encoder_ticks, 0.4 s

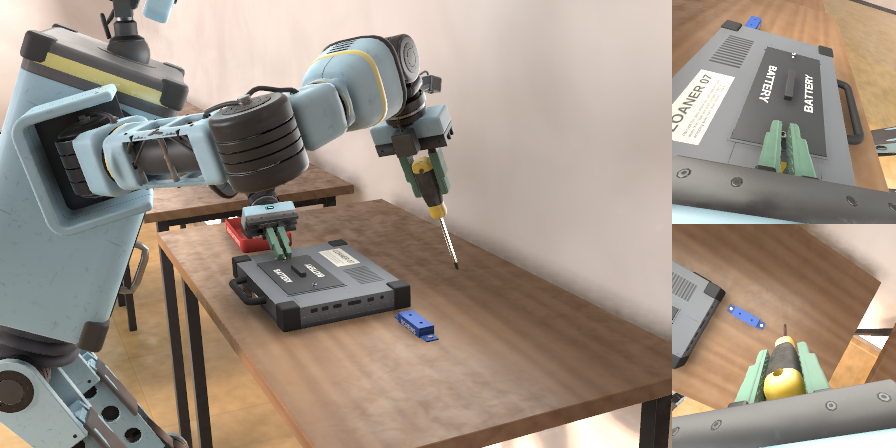R joints 127 56 -88 106 -90 82 -4, 541 -270 282, 33 13 -93, 78 -60 19, 33. L joints 48 70 -56 127 -79 32 -53, 356 159 61, 15 -83 -54, -98 -19 1, 8. Torso joints 432. Base. Camera 172 -1446 584, 18 94 -28, 98 -20 -5
3491,2688,1050,3257,1029,2985,2008,33,2595,2847,1412,3494,1149,2409,1441,8,432,0,0,2048

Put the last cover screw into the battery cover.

3489,2668,1054,3277,1033,2991,2002,0,2597,2847,1413,3493,1151,2411,1441,30,432,0,0,2048
